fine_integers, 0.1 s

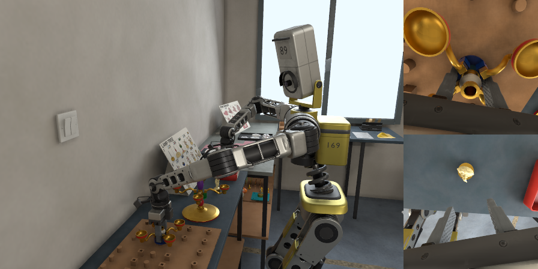R 387 -204 112, 1 0 -100, 30 -95 0, 54. L 545 308 30, 0 1 -100, -1 -100 -1, 40. Base. Camera 126 1268 674, 25 -94 -24, -97 -25 -1
38651,-20380,11212,-31039,-4746,-85,5437,54481,30781,2994,-31359,104,-2,3962,0,0,0

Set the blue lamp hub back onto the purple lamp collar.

38644,-20382,11206,-31039,-4747,-82,5437,54481,30780,3394,-31355,118,1,2992,-18,-1,-1
